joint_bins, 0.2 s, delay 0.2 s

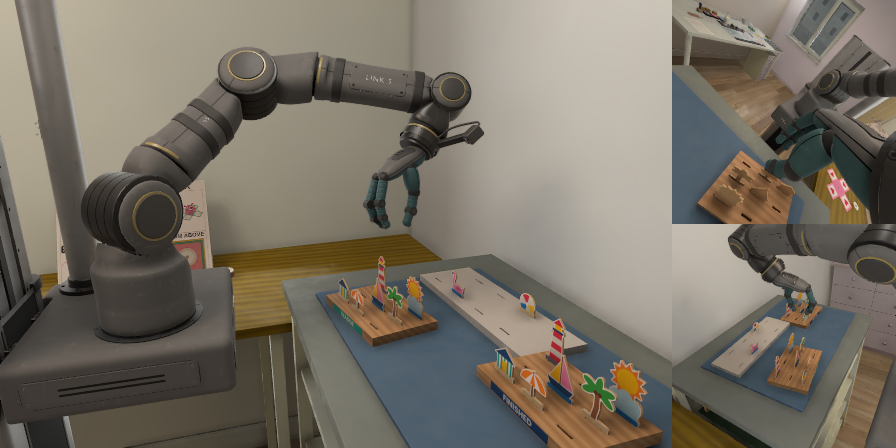R joints -41 48 -57 73 13 113 154, 432 -5 187, -5 -18 -98, -98 -21 8, 26, tips 13 20 104, 18 58 105, 4 58 105. Torso joints 533. Base. Camera 198 -697 396, 19 94 -28, 98 -21 -4

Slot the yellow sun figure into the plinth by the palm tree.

128 128 128 128 128 128 128 82 128 128 128 128 128 128 128 128 128 128 128 128 128
